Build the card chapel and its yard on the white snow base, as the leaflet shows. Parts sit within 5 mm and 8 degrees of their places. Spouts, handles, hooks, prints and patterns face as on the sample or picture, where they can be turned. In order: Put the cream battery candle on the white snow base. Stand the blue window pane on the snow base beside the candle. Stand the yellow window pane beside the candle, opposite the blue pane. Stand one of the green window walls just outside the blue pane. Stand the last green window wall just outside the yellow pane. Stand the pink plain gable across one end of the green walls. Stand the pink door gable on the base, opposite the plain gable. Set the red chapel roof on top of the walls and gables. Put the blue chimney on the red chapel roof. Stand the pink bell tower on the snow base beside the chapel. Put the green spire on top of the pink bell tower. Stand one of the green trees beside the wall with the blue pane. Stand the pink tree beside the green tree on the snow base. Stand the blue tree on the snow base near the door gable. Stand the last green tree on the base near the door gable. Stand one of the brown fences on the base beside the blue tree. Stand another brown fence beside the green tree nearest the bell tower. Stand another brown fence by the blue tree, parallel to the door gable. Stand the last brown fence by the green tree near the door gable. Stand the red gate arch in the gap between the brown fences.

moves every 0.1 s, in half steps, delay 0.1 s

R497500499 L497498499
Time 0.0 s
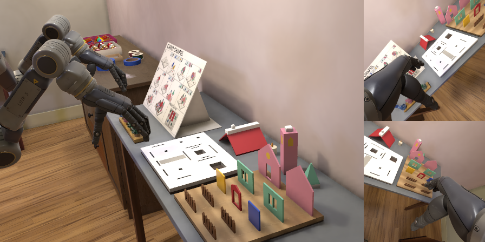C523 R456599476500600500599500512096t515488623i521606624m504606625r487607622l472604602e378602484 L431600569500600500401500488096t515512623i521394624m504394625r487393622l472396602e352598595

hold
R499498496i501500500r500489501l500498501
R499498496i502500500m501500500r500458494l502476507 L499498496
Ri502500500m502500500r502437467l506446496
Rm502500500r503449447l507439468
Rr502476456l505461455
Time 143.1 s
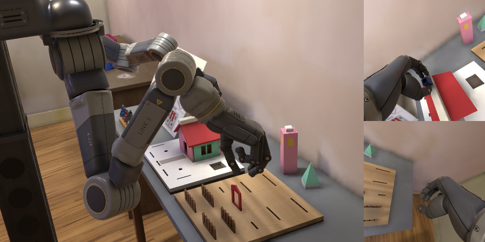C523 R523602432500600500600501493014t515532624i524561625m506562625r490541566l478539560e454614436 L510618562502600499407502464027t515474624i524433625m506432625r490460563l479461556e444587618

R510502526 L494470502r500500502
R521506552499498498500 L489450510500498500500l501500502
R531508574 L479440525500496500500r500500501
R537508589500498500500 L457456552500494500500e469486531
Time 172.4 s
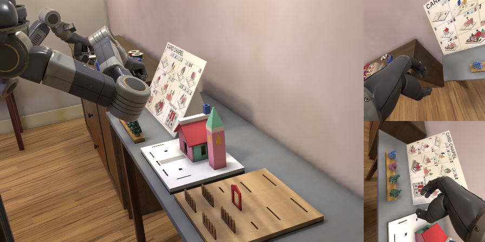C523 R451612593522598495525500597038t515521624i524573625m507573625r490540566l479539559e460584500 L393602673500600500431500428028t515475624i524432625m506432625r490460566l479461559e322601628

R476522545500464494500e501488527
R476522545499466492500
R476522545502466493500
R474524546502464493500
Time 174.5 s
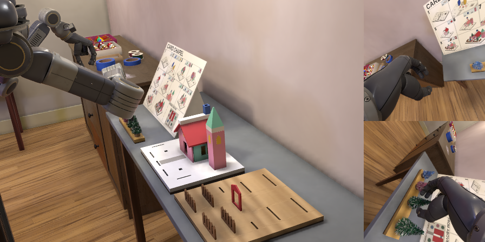C523 R439644619532594512464500593033t515523624i524571625m507572625r490540566l479539559e453589514 L393602673500600500431500428028t515475624i524432625m506432625r490460566l479461559e322601627

hold
Rt500503500i500496500m500496500
Ri500495500m500495500
Ri500495500m500495500
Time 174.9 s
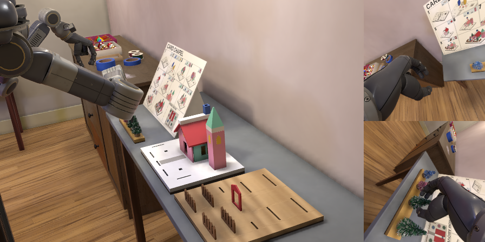C523 R439644618532594512464500593029t515524624i524568625m507569625r490540566l479539559e453589513 L393602673500600500431500428028t515475624i524432625m506432625r490460566l479461559e322601627

Rt500504500i500495500m500495500
Ri500495500m500495500
Rt500503500i500495500m500495500
R499498498t500504500i500494500m500495500
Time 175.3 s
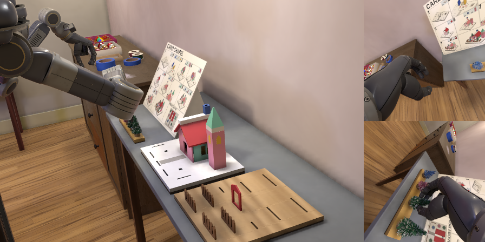C523 R439644618532594512464500593019t515529624i524562626m507562625r490540566l479539559e453589513 L393602673500600500431500428028t515475624i524432625m506432625r490460566l479461559e322601627

Rt500499500i500499500m500495500
Rt500501500i499498500m500499500
Rt500505499i499497499m499499499r500500498l500501499
Rr500500497l500501498
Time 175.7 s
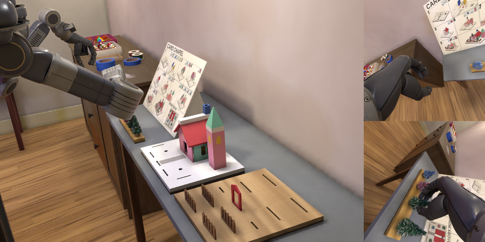C523 R439644619532594512464500593017t515528625i524560626m507559626r490540566l479539559e453589514 L393602673500600500431500428028t515475624i524432625m506432625r490460566l479461559e322601627

Rt500507499i500497499m500498499l501500497
Rr500500497l500500498
Rl500501498
Rt501505499i499496499m500497499r500501498
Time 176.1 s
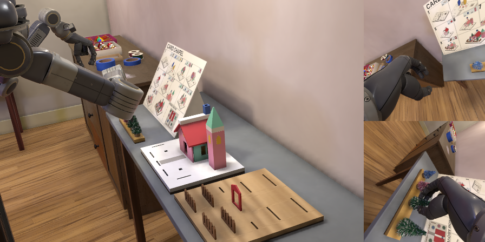C523 R439644619532594512464500593016t515529625i524560626m507560625r490540563l479539556e453589514 L393602673500600500431500428028t515475624i524432625m506432625r490460566l479461559e322601627

R499498498
R499492498
R499484498
R499476498
R499470498
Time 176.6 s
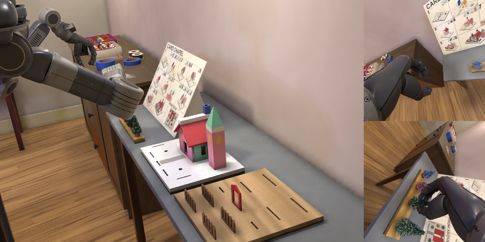C523 R439643619532594512464501593016t515529625i524559626m507559625r490541561l478540555e453589514 L393602673500600500431500428028t515475624i524432625m506432625r490460566l479461559e322601627

R499472498
R499480496
hold
R499496498
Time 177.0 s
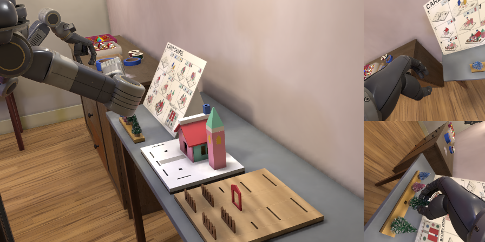C523 R439637619532594512463500593016t515529625i524559626m507559625r490541561l478540555e454587514 L393602673500600500431500428028t515475624i524432625m506432625r490460566l479461559e322601627

hold
hold
R502486495
R512474491500502500500
R537472480501510502500e516486479
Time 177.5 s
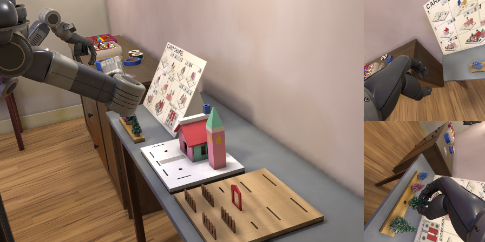C523 R439636618532594512464500593016t515529625i524559626m507559625r490541561l478540555e455586514 L393602673500600500431500428028t515475624i524432625m506432625r490460566l479461559e322601627

R564474466501516502500e520488463
R583478455500518500500e519492453
R591478452500520500500e516492451
R595478450500522500500e515490454
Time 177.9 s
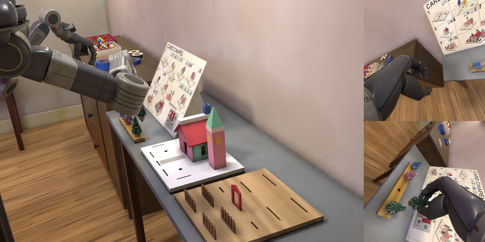C523 R452631612532594509473500596016t515529625i524559626m507559625r490541561l478540555e459584506 L393602673500600500431500428028t515475624i524432625m506432625r490460566l479461559e322601628

R595480450498522501500e514488457
R595480450498522501500e512488462
R597478452500522500500e510486464
R595478450500522500500
